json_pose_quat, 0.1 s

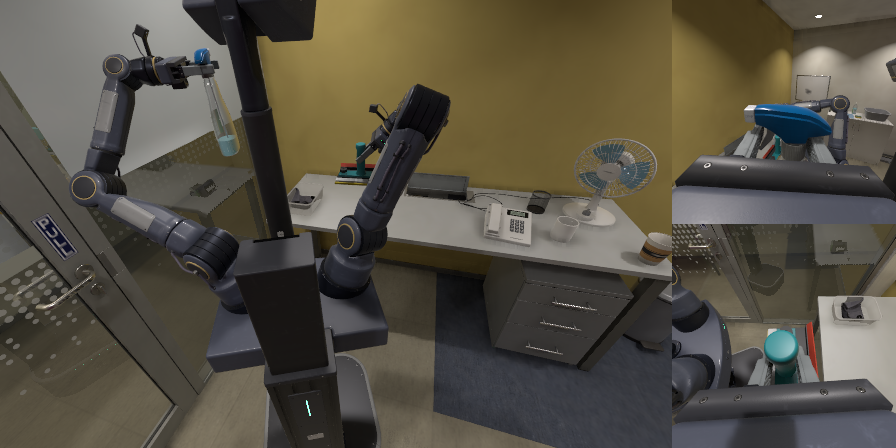R 379 -266 1221, 21 68 -71, 95 -30 0, 30. L 353 145 1533, 0 -100 -1, -100 0 -6, 56. Base. Camera -543 -69 1607, 81 -8 -58, -14 -99 -6
{"right": {"position": [0.379, -0.266, 1.221], "rotation": [0.227, -0.745, -0.546, -0.309], "gripper": 0.030}, "left": {"position": [0.353, 0.145, 1.533], "rotation": [0.484, 0.485, -0.517, 0.513], "gripper": 0.056}, "base": [0.000, 0.000, 0.000]}

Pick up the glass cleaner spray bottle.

{"right": {"position": [0.380, -0.265, 1.222], "gripper": 0.000}, "left": {"position": [0.355, 0.147, 1.532], "rotation": [0.484, 0.487, -0.516, 0.512], "gripper": 0.054}, "base": [-0.033, 0.011, 0.066]}
